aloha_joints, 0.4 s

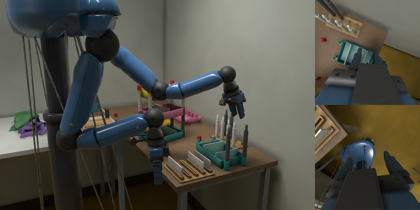R joints 10 -29 139 0 -106 0, 263 -248 97, 7 -1 -100, -17 -99 0, 94. L joints -25 44 69 -19 -96 46, 695 12 230, 38 19 -91, 44 -90 0, 34. Torso joints 697. Base. Camera 109 -1200 636, 15 95 -27, 99 -16 -1
[-0.433, 0.761, 1.209, -0.338, -1.677, 0.802, 0.37, 0.179, -0.498, 2.423, 0.002, -1.854, -0.007, 1.00, 0.697, 0.000, 0.000, 0.000]

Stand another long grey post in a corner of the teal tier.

[-0.287, 0.809, 1.106, -0.350, -1.619, 0.821, 0.37, 0.178, -0.499, 2.424, 0.001, -1.854, -0.006, 1.00, 0.697, 0.000, 0.000, 0.000]
